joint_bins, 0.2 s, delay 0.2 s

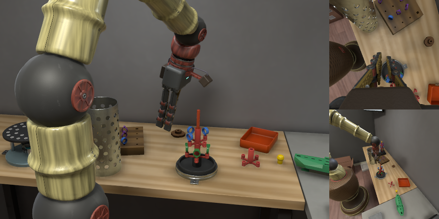R joints 37 -1 21 102 17 59 -101, 459 -234 160, 14 20 -97, 82 -57 0, 14. Torso joints 124. Base. Camera -527 -82 606, 91 -14 -38, -15 -99 0

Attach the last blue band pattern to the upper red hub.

120 136 128 121 127 133 109 34 128 128 128 128
